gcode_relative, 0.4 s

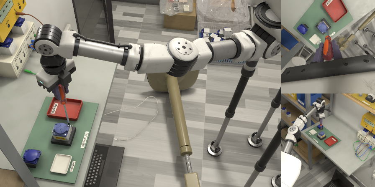R 938 -13 256, 3 -2 -100, -80 -60 -2, 22. Base. Camera 883 662 1066, -18 -59 -79, -96 29 0

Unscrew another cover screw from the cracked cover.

G91 G1 X0.6 Y0.4 Z4.3 A1.4 B-0.1 C-28.1 S0.0
